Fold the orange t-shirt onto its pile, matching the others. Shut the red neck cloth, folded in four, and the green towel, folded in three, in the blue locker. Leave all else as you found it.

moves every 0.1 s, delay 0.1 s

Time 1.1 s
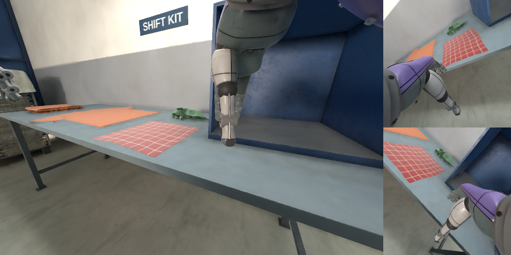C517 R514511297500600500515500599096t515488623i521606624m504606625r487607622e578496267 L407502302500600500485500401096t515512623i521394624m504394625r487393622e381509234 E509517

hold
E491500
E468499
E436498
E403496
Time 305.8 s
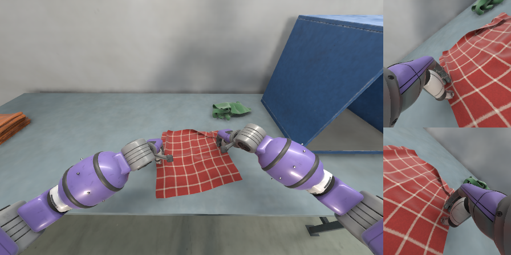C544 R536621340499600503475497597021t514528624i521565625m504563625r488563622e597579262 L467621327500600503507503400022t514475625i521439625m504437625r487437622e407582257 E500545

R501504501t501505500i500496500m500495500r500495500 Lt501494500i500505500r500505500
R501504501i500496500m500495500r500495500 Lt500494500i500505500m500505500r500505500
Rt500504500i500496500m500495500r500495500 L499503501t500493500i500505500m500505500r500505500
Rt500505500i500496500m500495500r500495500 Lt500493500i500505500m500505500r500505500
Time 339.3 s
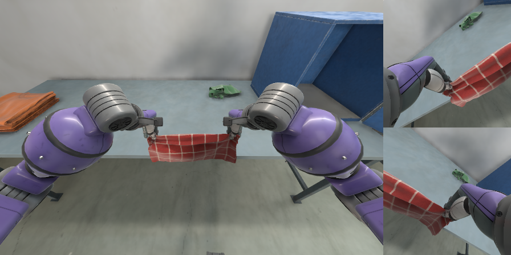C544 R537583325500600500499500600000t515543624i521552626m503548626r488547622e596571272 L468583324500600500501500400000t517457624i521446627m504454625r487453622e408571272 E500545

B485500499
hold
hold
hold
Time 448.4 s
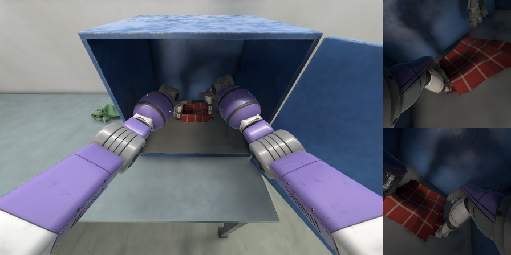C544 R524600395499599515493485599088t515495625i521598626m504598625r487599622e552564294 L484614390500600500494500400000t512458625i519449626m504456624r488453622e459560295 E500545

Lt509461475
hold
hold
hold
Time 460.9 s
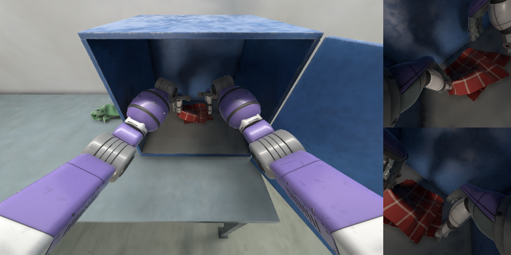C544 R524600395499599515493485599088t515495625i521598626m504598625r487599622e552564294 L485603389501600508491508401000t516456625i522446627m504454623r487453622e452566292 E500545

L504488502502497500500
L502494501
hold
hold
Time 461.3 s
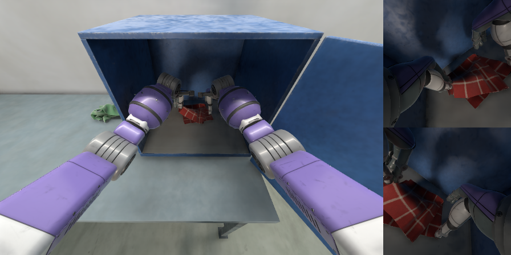C544 R524600395499599515493485599088t515495625i521598626m504598625r487599622e552564294 L487597390500599512495512401000t516456625i522446627m504454623r487453622e453565293 E500545

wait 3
B496500500
B489500500
B481500500
B474500500
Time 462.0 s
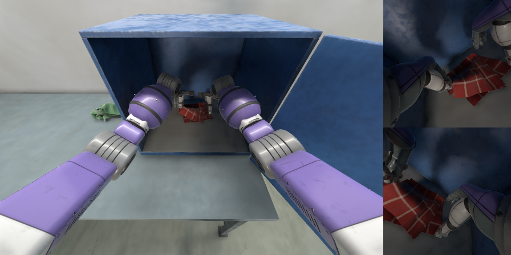C545 R524601394499599514493486599088t515495625i521598626m504598625r487599622e552564294 L487598389500599511495511401000t516456625i522446627m504454623r487453622e453565293 E500545

B467500501
B459500501
B453500500
B448500500
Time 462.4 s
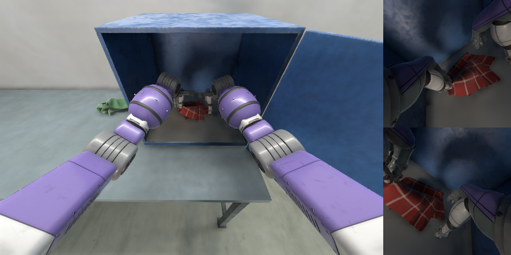C545 R524600394499599514493486599088t515495625i521598626m504598625r487599622e552564296 L487598389500599511495511401000t516456625i522446627m504454623r487453622e453565295 E500545

B444500501
B439500501
B434500501
B431500501
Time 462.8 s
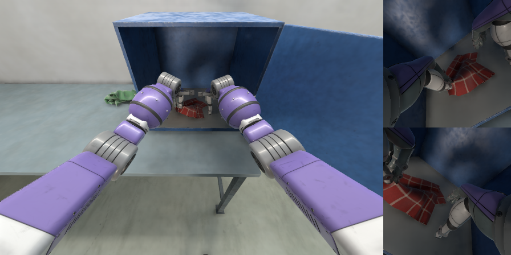C545 R524600394499599514493486599088t515495625i521598626m504598625r487599622e552564297 L487598389500599511495511401000t516456625i522446627m504454623r487453622e453565296 E500545

B429500501
B429500500
B428500500
B430500501
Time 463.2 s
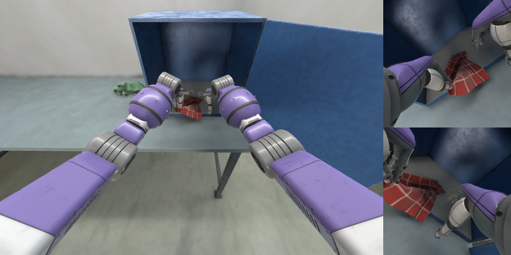C544 R524600395499599514493486599088t515495625i521598626m504598625r487599622e552564297 L487598389500599512495512401000t516456625i522446627m504454623r487453622e453565297 E500545

B431500501
B433500501
B435500501
B439500501
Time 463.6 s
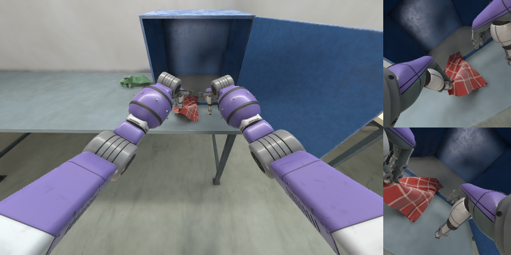C544 R524600395499599514493486599088t515495625i521598626m504598625r487599622e552564297 L487598389500599512495512401000t516456625i522446627m504454623r487453622e453565296 E500545

B444500500
B448500500
B455500501
B461500501
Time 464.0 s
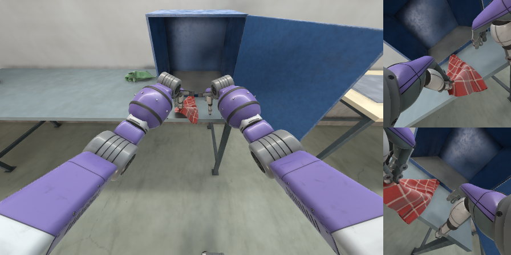C544 R524600395499599515493485599088t515495625i521598626m504598625r487599622e552564297 L487597390500599512495512401000t516456625i522446627m504454623r487453622e453565296 E500545

B467500500
B474500500
B482500500
B490500500
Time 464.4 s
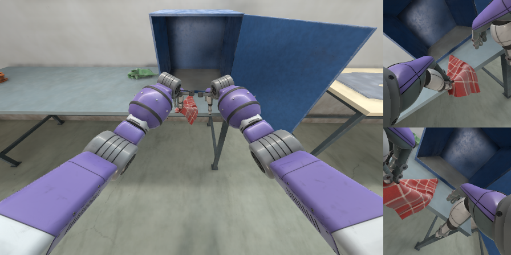C544 R524600395499599515493485599088t515495625i521598626m504598625r487599622e552565295 L487597390500599512495512401000t516456625i522446627m504454623r487453622e453565295 E500545

hold
B500502500
B501504500
B500505500
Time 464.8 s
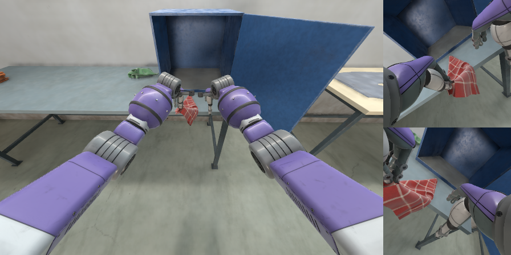C544 R524600395499599514493486599088t515495625i521598626m504598625r487599622e552564294 L486597389500599512495512401000t516456625i522446627m504454623r487453622e453565293 E500545

B500507500
B499509500
B499511500
B500513500
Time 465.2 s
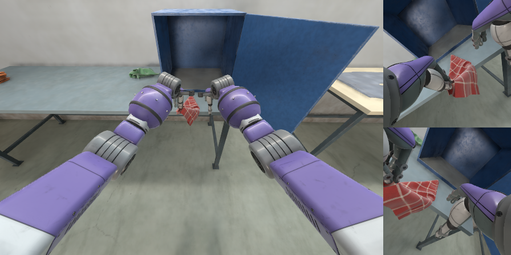C544 R524600395499599514493486599088t515495625i521598626m504598625r487599622e553564294 L487597390500599512495512401000t516456625i522446627m504454623r487453622e454565293 E500545

B500515500
B500516500
B500518500
B500520500
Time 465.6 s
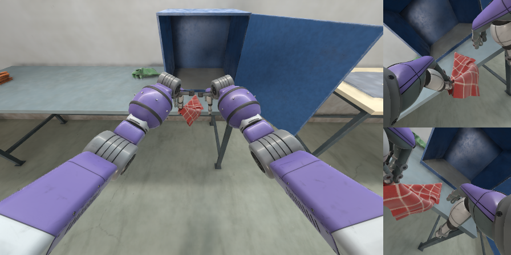C544 R524600395499599515493485599088t515495625i521598626m504598625r487599622e553564294 L487597390500599512495512401000t516456625i522446627m504454623r487453622e454565293 E500545

B500522500
B500523500
B500525500
B500527500
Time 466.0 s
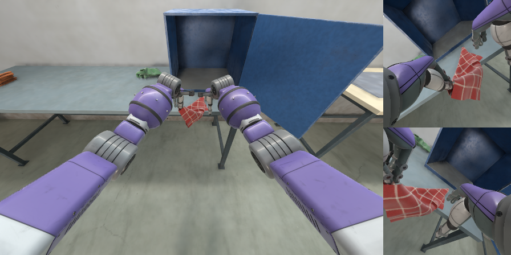C544 R524600395499599515493485599088t515495625i521598626m504598625r487599622e554564294 L487597390500599512495512401000t516456625i522446627m504454623r487453622e455565293 E500545

B500528500
B500529500
B500531500
B500532500
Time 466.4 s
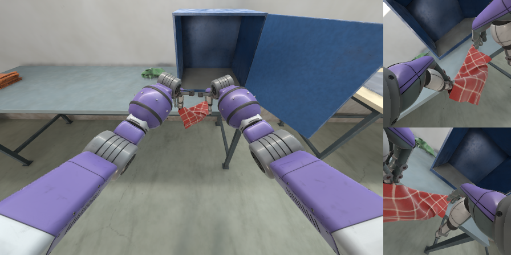C544 R524600395499599515493485599088t515495625i521598626m504598625r487599622e554564294 L487597390500599512495512401000t516456625i522446627m504454623r487453622e455565293 E500545

B500532500
B500534500
B500535500
B500536499
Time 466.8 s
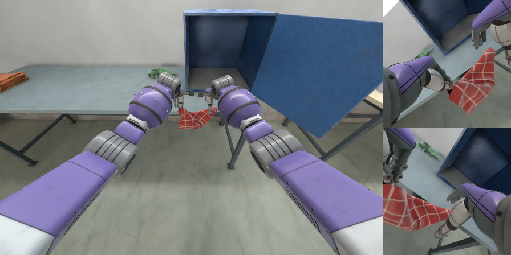C544 R524600395499599515493485599088t515495625i521598626m504598625r487599622e554564294 L487597390500599512495512401000t516456625i522446627m504454623r487453622e455565293 E500545

B500537499
B500538500
B500538500
B500539500
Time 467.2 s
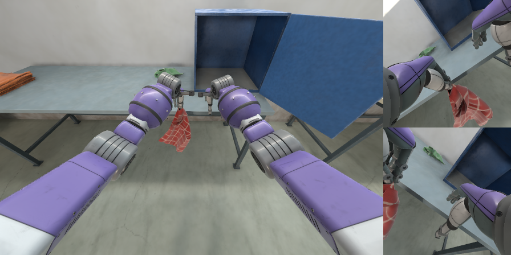C544 R524600395499599515493485599088t515495625i521598626m504598625r487599622e555564294 L487597390500599512495512401000t516456625i522446627m504454623r487453622e455565293 E500545

B500539500
B500540500
B500540500
B500541500
